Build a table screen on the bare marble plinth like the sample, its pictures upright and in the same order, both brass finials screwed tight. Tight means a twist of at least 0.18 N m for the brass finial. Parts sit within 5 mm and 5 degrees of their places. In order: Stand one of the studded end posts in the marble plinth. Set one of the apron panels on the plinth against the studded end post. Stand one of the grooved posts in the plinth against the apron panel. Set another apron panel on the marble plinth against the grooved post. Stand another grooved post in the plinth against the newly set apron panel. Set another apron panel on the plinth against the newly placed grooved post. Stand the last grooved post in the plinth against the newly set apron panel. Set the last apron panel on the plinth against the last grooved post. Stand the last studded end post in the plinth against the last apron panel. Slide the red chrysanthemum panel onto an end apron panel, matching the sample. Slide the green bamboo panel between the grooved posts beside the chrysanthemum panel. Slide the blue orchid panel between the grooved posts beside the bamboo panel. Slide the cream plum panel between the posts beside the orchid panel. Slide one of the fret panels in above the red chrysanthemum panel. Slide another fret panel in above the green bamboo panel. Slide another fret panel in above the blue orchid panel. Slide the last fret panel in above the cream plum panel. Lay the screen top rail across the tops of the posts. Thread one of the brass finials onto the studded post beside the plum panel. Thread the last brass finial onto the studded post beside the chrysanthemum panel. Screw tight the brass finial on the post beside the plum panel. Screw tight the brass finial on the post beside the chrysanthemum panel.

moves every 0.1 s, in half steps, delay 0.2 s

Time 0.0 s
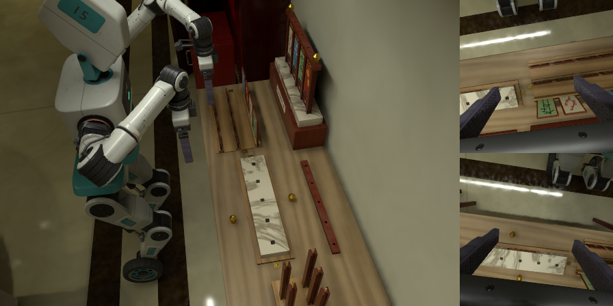C549 R455730456500600500487500599128e411681397 L469738531500600500487500599128e424677591

hold
R500494500 L500494500
R500480500e500482500 L500480500e500482500
R500464500e500464500 L500464500e500464500
R500454500e500454500 L500454500e500456500
R500452500e500456502 L500452500e500456500
R500456500e500458500 L500456500e500458500
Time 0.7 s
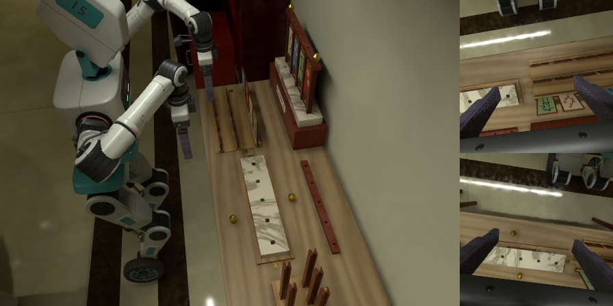C549 R455723456500600500487500599128e411674398 L469731531500600500487500599128e424670591

R500468500e500462498 L500468500e502460502
R500486500e500478498 L500486500e502476502
L500498500
hold
hold
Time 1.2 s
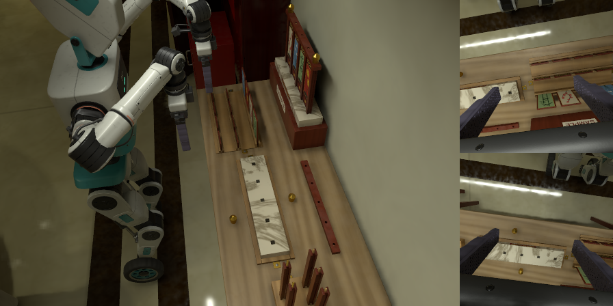C549 R455716456500600500487500599128e412667397 L469725531500600500487500599128e424663591

hold
hold
B500500496
B500500488
B500500477
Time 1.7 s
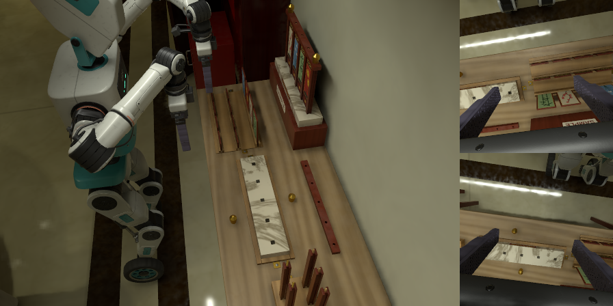C549 R455716456500600500487500599128e411667397 L469724530500600500487500599128e424663591

L500500498 B500500468
R498500498 B500500459
L500500498 B500500451
B500500444
B500500437
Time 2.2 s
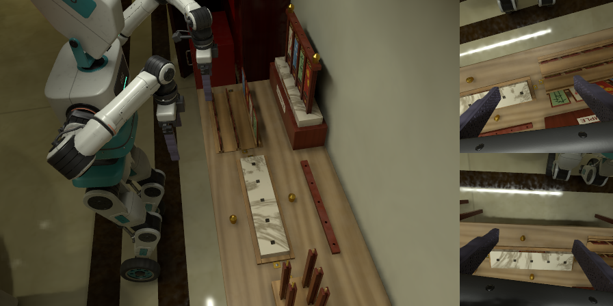C549 R446716444500600500500500600128e395667391 L470724516500600500500500600128e434663581

B500500431
L498500498 B500500427
R498500498 B500500423
B500500421
B500500420
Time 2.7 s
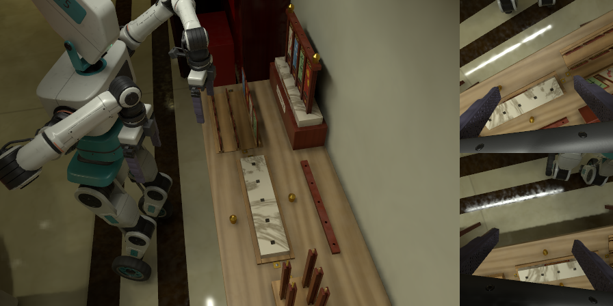C549 R428716426500600500523500597128e370667387 L468724490500600500523500597128e447663565

B500500420
B500500420
B500500423
B500500427
B500500432
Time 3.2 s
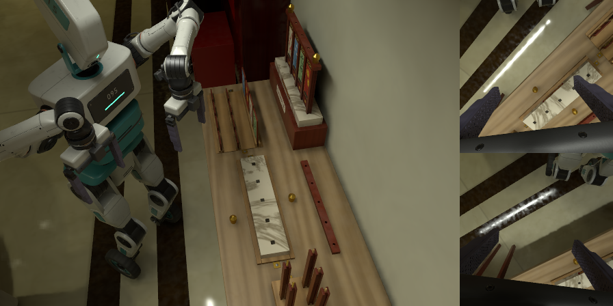C549 R395716408500600500554500584128e324667391 L454724455500600500554500584128e460663530

B500500437
B500500444
R502500500 L502500500 B500500451
B500500459
L502500502 B500500468
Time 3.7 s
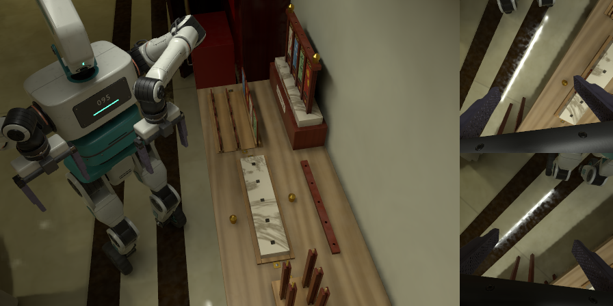C549 R373716403500600500571500571128e301667400 L440724437500600500570500571128e461663511

B500500478
R502498500 B500500488
L502500500 B502500496
R502500500 B510500500
B522500500
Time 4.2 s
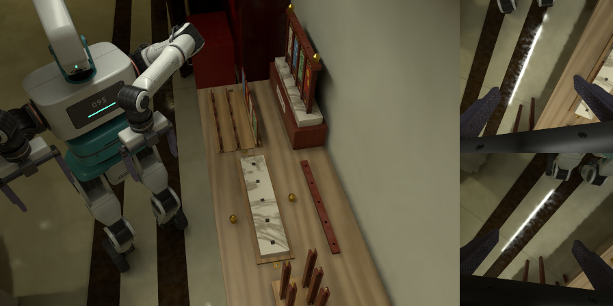C549 R363716402500600500577500564128e290667407 L433724430500600500577500564128e461663500

B535500500
B547500500
B555500500
B560500499
B562500499
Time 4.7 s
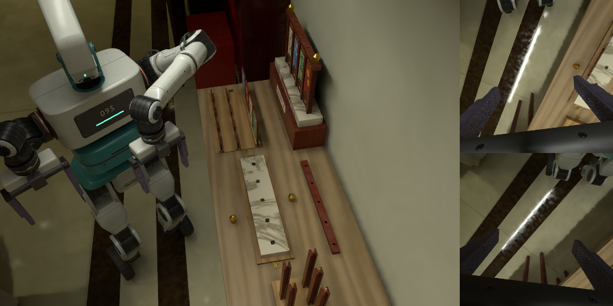C549 R376716387500600500577500564128e303667392 L446724415500600500577500564128e474663485

L500500500 B561500500
B557500500
R500500502 B551500500
B542500500
B530500500
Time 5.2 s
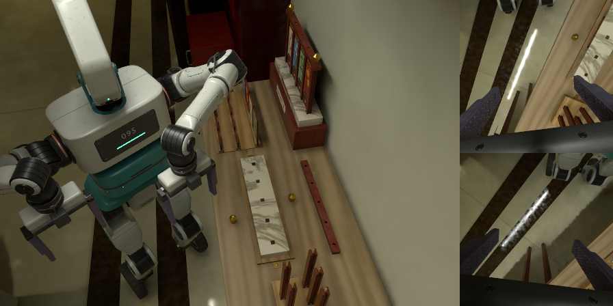C549 R397716362500600500577500564128e324667367 L467725390500600500577500564128e494663460

B517500500
B505500501
B500500507
B501500517
B504500527
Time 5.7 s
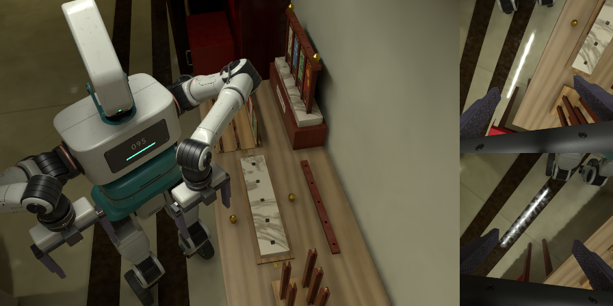C549 R403716356500600500576500565128e330667360 L473724384500600500576500565128e500663454

L504502499 B507500537
R502500500 L504500501 B508500546
B509500554
R502500500 B510501560
R502500500 B511501567
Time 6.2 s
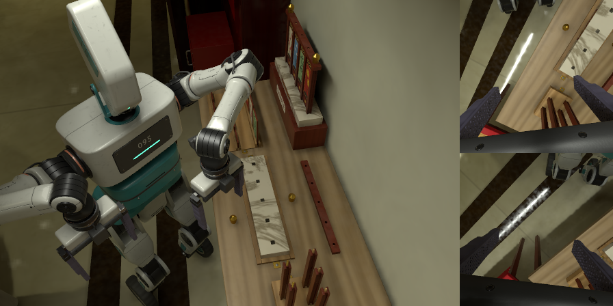C549 R422716355500600500566500575128e349667349 L487724394500600500566500575128e503663467

B511501572
L500500502 B511501576
B512501578
R502500500 B512501580
R502500500 B512501580
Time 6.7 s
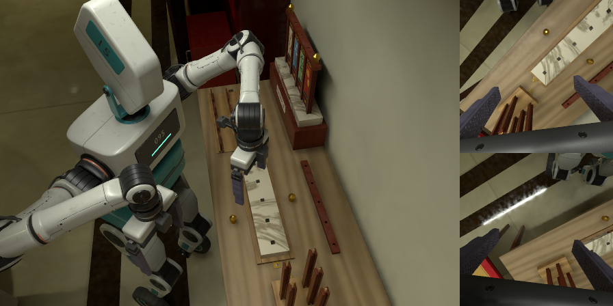C549 R456716361500600500543500590128e388666335 L508724416500600500543500590128e503663491

B512501579
B512500576
B511500572
B510501567
B509501561
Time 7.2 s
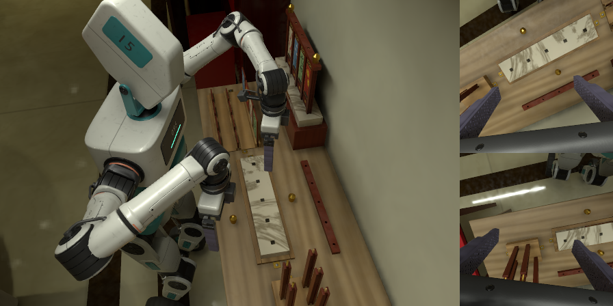C549 R489716378500600500515500599128e431666333 L522724446500600500514500599128e496663516

B508500554
B507500547
B506500538
R498500498 B505500528
L500500498 B503500518
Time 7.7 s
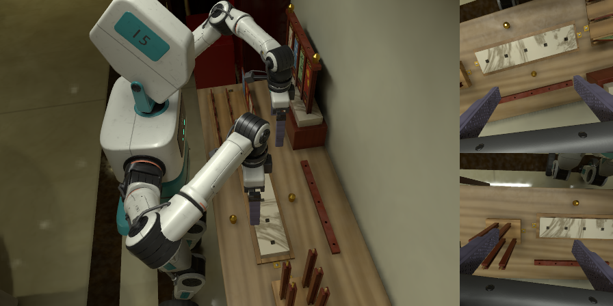C549 R507716394500600500495500600128e459666339 L527724467500600500495500600128e488663531

B501500508
hold
hold
hold
R500500500
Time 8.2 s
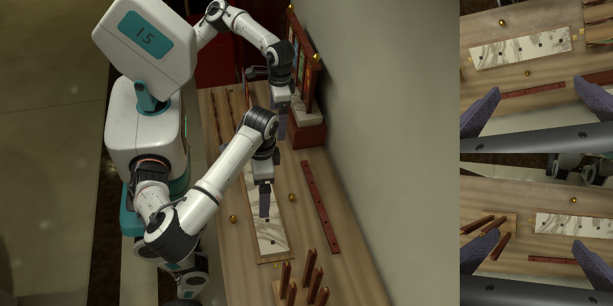C549 R510716397500600500492500600128e464667340 L527724470500600500492500600128e486663533

hold
hold
R500502498500504500460 L495506505500496500460
R503504496500510500460e505510495 L488516512498490502460
R503506492500520500460e507516493 L478528525495482503460
R506508489500528500500e503514492 L470540535493476505500
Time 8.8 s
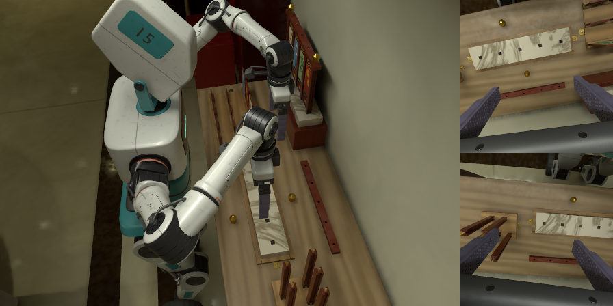C549 R510717397500600500494500600128e463667340 L527725471500600500489500599128e486663534

R506508487500534500500e499508494 L462550542493470507460
R507510485500538500460e495504495 L458554545490468509460
R507512485500538500460e497508493 L457556547490466509460
R509510485500538500471e506518491 L457556547491466507471
R509510485498538500500 L457554547493466507500
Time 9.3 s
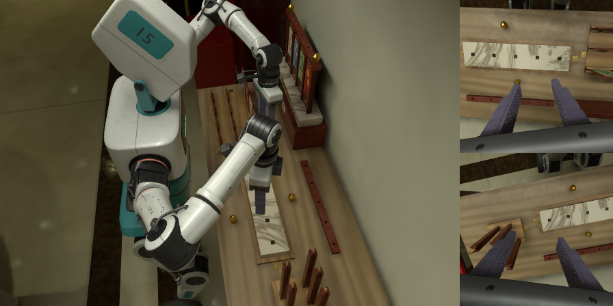C549 R511719393500600500527500596051e464670338 L516739483495599491461506592034e481667553

R507512485500538500500 L457554547492466509500
R507512485500538500500 L457556547490466509500
R507510485500538500500 L459556548491466507500
R507510485500538500500 L459554548493466507500e451530559
R507510485500538500500 L457554547492466509500e448532556
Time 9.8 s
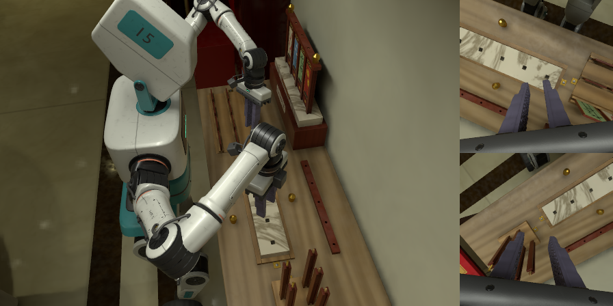C549 R513722389500600500559500580042e464674336 L505755496494598481433510574024e470675572

R509510483498538500500e503514494 L459554548493466507500e443544557
R509510485498538500500 L459556548493466507500e439564561
R507512485500538500500 L459556548493466507500e433580560
R507510485500536500500 L459556548492466509500e424584554
R507510485500536500500 L459556548493466507500e413584544
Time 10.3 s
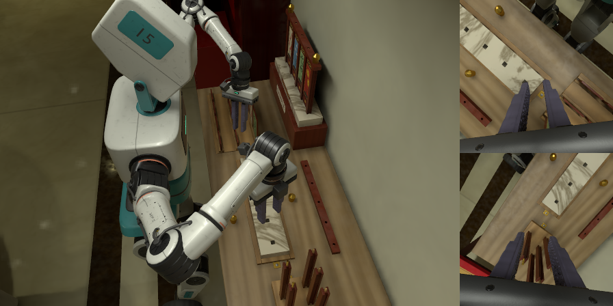C549 R516725384500600500584500554042e463677334 L494770509495596471412510547024e454690588

R509512485500538500500 L459556548493466507500
R509510485500538500500 L461554548493466507500
R507512485500538500500 L461554548493466507500
R507512485498538500500e501520492 L461554548493464507500
R507510485498538500500 L461556548493466507500e399536495
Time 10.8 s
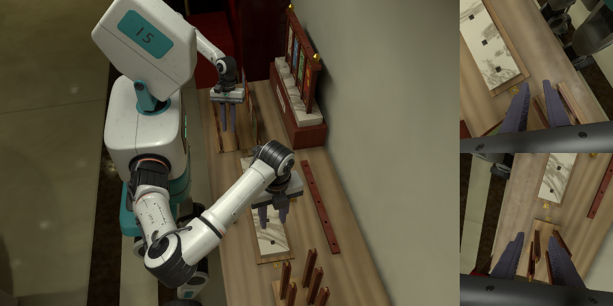C549 R518728380500600500598500521042e462678333 L483785522500593462401506516024e428708597

R507510483500538500500 L464552545493468507500e413518489
R509510485500538498500 L469544539493472507500
R509512485500538500500 L477532528495480505500
R507512485500538500500 L487520518498488502500
R507512485500538500500 L494508509
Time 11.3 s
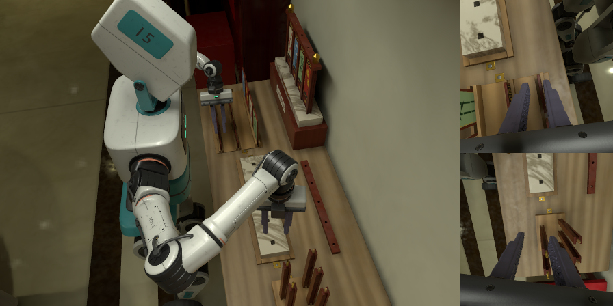C549 R519731376500600500599500485042e462682331 L474798533506590456401500488024e406714594

R507510485500536500500
R509510485500536500500
R509510485498538500500
R507510485498538500500
R507510485500538500500
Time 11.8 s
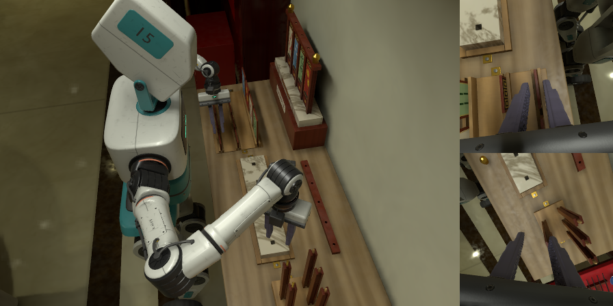C549 R521734372500600500587500451042e462684330 L473799534507590457401500486024e404714593

R507512485500538500500
R509512485500538500500
R509510485500538500500
R507510485500538500500
R507510485500538498500
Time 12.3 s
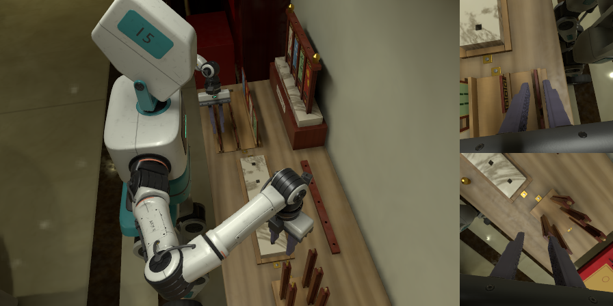C549 R523737368499600500564500423042e461685329 L473799534507590457401500486024e404714593

R509510485500538498500
R507512485500536500500
R507512485498536500500
R507510485498536500500
R506508487500532500500e501516496
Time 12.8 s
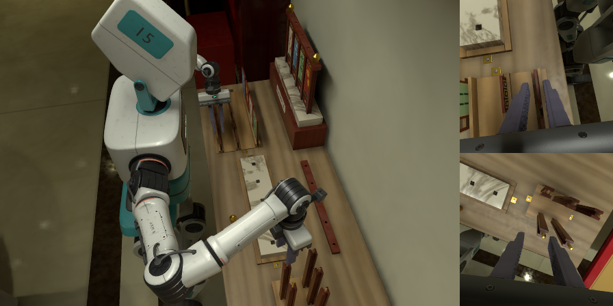C549 R525740364500600500533500405042e461687328 L473799534507590457401500486024e404714593

R504506490500522500500
R503504494500514500500
R502500498
hold
hold
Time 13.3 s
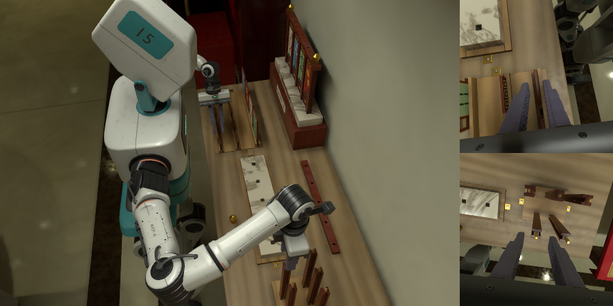C549 R526741362500600500514500401042e461690328 L473798534507590457401500486024e404715593

R500512500
R500524500
R500544500
R500560500
R500566500
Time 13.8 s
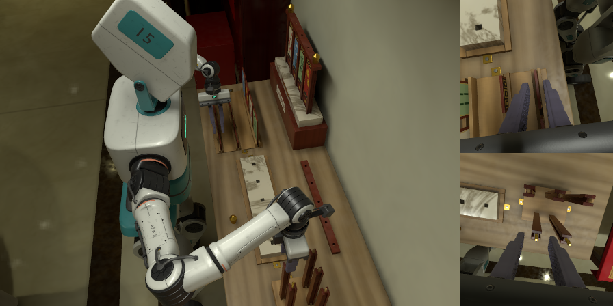C549 R526747362500600500514500401042e461692327 L473799534507590457401500486024e404715593

R500564500
R500548500e501522496
R500530498e499520496
R500514500
hold
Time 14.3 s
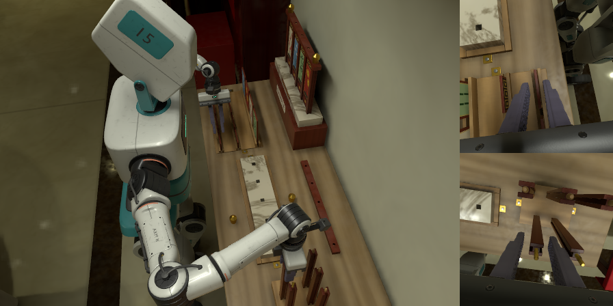C549 R526761361500600500514500401042e460697326 L473798534507590457401500486024e404714593

hold
R500500500
R500500500500500500460
R500500500500500500460
R500500500500500500460
hold
R500500500500500500479
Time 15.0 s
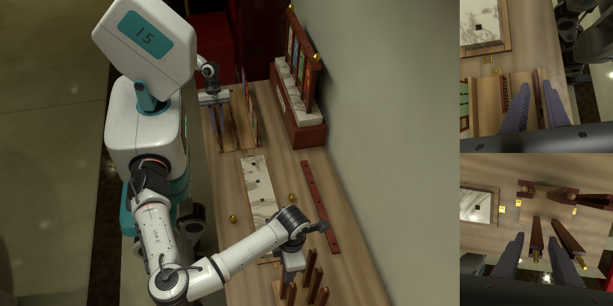C549 R526761361500600500514500401021e460698326 L473799534507590457401500486024e404714593

hold
R500498500
R500488500
R500470500
R499442506
R499426516
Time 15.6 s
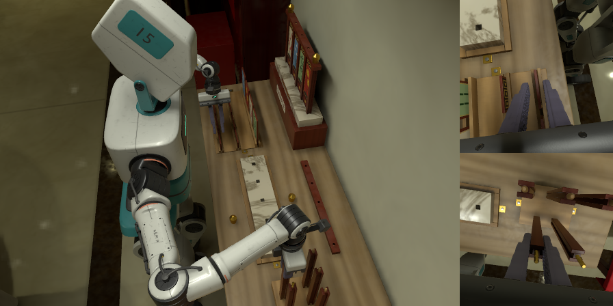C549 R526759361500600500514500401020e460697326 L473799534506590457401500486024e404714593

R495442552
R491472588
R488494605e542460529
R489504610e543458534
R489506610e548460541
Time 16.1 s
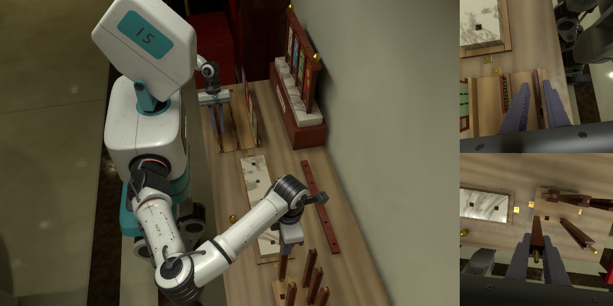C549 R525747378500600499515499401020e467689331 L473799534506590457401500486024e404714593

R487508609e551464545
R489510602e549470547
R491512588e543476544
R494518556e529490529
R500522524502500500500e514502511
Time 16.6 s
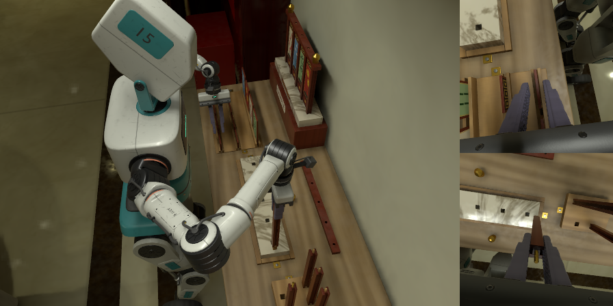C549 R522750406500600499514499401020e481679343 L473799534506590457401500486024e404714593

R499516504e504506501
R500506500e498502498
Re498500498
hold
L500502500
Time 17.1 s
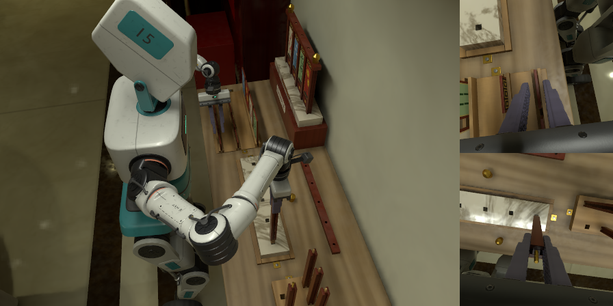C549 R522753409500600500514500401020e483680345 L473799534507590457401500486024e404715593

R502500500 L500512500
R504502501 L500524500
R502506500 L500538500e527486509
R500510498 L498546500e535482510
R500512498 L498542500
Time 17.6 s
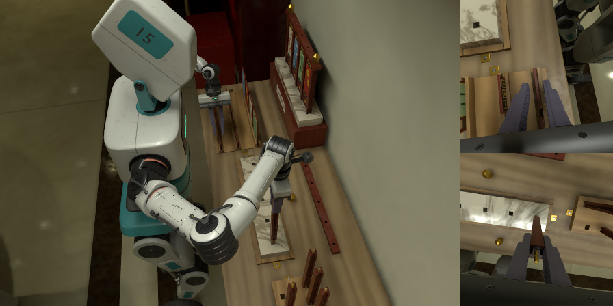C549 R522753409500600500514500401020e483680345 L473802534506590456401500486024e406714594

R500512500 L500530500
L500514500
hold
hold
R500508500
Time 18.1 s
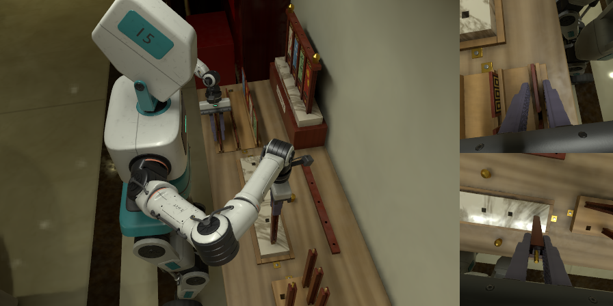C549 R522756409500600500514500401020e484681345 L473810534506590456401500486024e412712595

R500518500
R500522500
R500520500
R500516500
R500508500
R500502500
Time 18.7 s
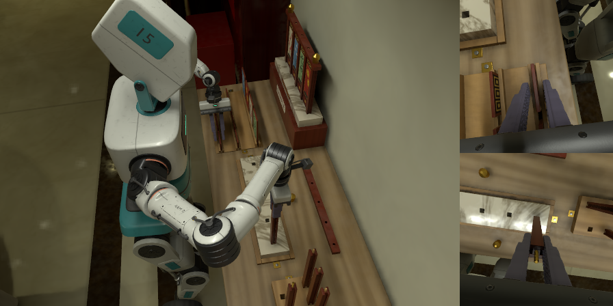C549 R522760409500600500514500401020e485683345 L473810534507590457401500486024e412712595

hold
R500500500500500500520 L500502500500500502476
hold
L500500500
hold
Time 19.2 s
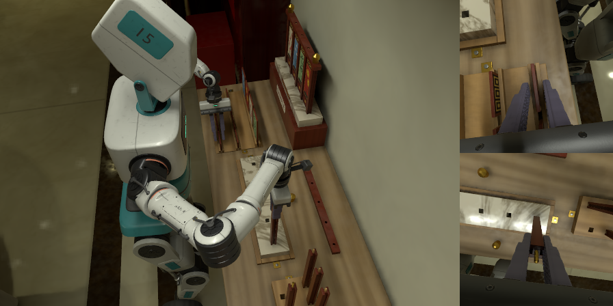C549 R522761409500600500514500401030e485683345 L473810534506590456401500486024e413712596

hold
hold
R500494500 L500494500
R500484500 L500482500
R500466500 L500460498
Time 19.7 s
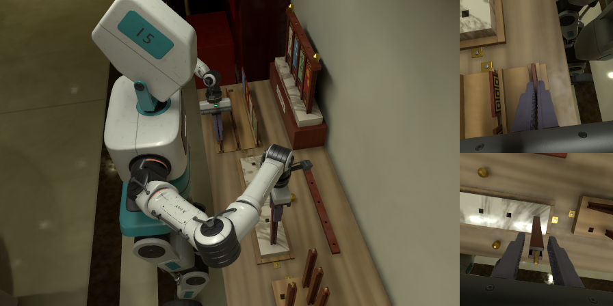C549 R522761409500600500514500401040e484683345 L473810534506590456401499486005e412712595

R500444500 L503436494
R501424496e485470504 L513432474
R503410492e483466505 L526450442500500500500
R517426474500500500503e484480497 L538472419
R536462445e484502485 L546490408
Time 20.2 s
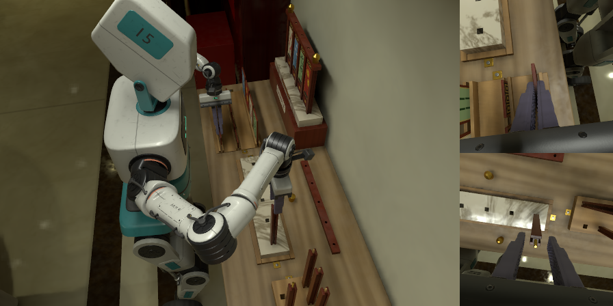C549 R522746408500600500514500401040e482679345 L475797530506590457401500486005e408712595

R548492423 L547498405
R551506413 L545500404
R551508413 L545502404
R553508416 L547502405e635496460
R550508419 L547502405
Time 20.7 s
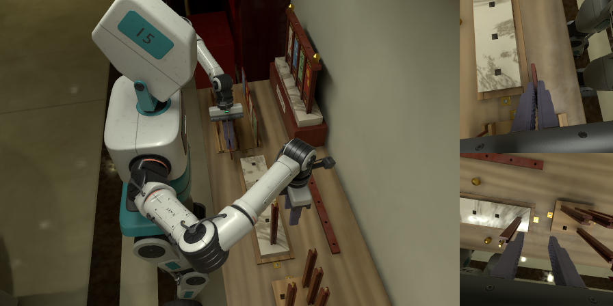C549 R533739391500600501514501401043e478680341 L487795505506590457401500486005e440711595

R545508429 L547502405
R534506445 L545502404
R523504463 L545502406
R512500480 L545500406e583506421
R505500493 L546500407e576502414
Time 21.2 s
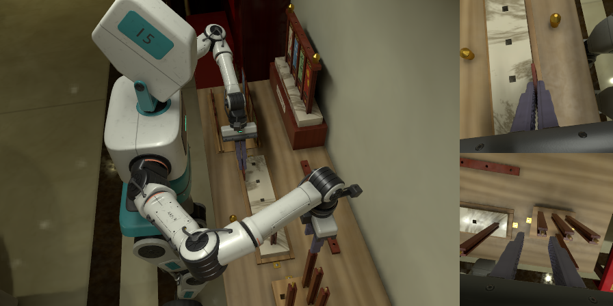C549 R545741372500600501515501401043e478684339 L500796476506590457401499486005e479713575

L546502407
L546502407
L545502406
L543504406
L536508411
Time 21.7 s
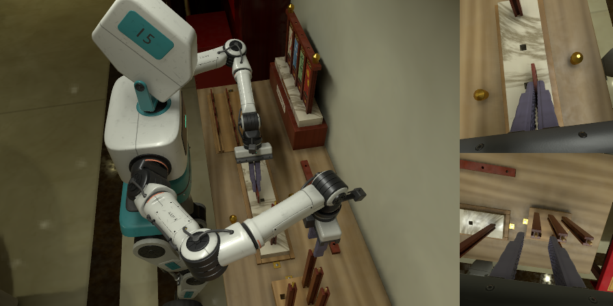C549 R545741371500600500514500401043e478685339 L511796453505590457401499486005e494714556

L528512422
L520516430
L517518434
L513516445
L507512461
